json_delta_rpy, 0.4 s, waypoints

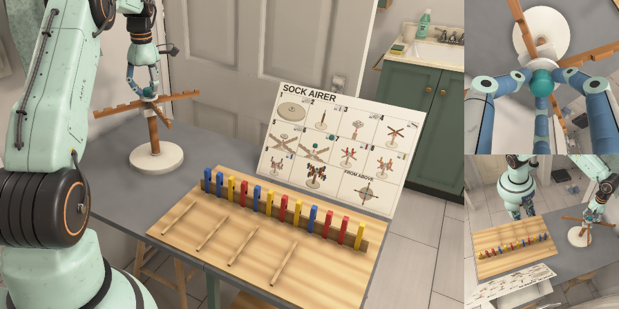R 623 38 1073, 0 0 -100, -97 23 0, 28, tips 0 -22 147, 19 11 148, -19 11 147. Base. Camera -402 -337 1540, 83 10 -55, 12 -99 0

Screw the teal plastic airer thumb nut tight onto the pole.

{"arm": {"position": {"x": 0.0, "y": 0.1, "z": -0.5}, "rotation": {"roll": -0.3, "pitch": -0.4, "yaw": -23.2}, "grip": 0.07, "thumb": {"thumb_x": 0.0, "thumb_y": 23.7, "thumb_z": -12.9}, "index": {"index_x": -29.5, "index_y": -17.6, "index_z": -19.6}, "middle": {"middle_x": 27.0, "middle_y": -15.2, "middle_z": -17.8}}}
